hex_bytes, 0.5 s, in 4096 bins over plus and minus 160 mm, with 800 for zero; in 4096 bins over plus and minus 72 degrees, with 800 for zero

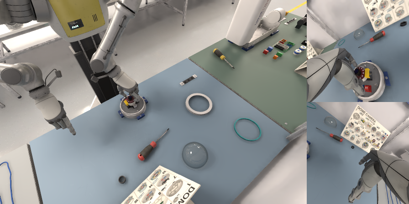R -381 565 315, 0 100 1, 56 0 -83, 71, tips 9 -9 133, 17 109 135, 7 47 80, -11 43 71. L -144 621 474, 1 100 -1, -89 1 46, 29, tips 15 -20 122, 16 -82 124, 7 -47 80, -11 -43 71. Base. Camera 705, -3 81 59, 100 4 0

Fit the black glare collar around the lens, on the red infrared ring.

93ECC799D7F77FA9B49568248D07D58017257AE8008008008008008004B768967D7FD8058AEB8B800800800800800800800800800800800800800800800
